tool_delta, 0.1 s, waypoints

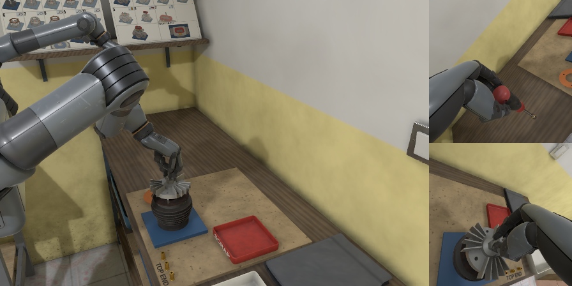R -144 531 915, -1 100 0, 98 1 -18, 2, tips 17 38 123, 24 57 125, 6 55 124, -13 42 57. L -341 340 1294, 0 100 0, -99 0 -12, 20, tips 16 -28 124, 25 -67 125, 6 -61 123, -14 -43 57. Base. Camera 738, -1 43 90, 100 2 0

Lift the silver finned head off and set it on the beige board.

R500499486500500500498t502516494i499492497m500493497r500499500 L501501500500500500485t503486496i499513496m500502499r500500500 B500500500
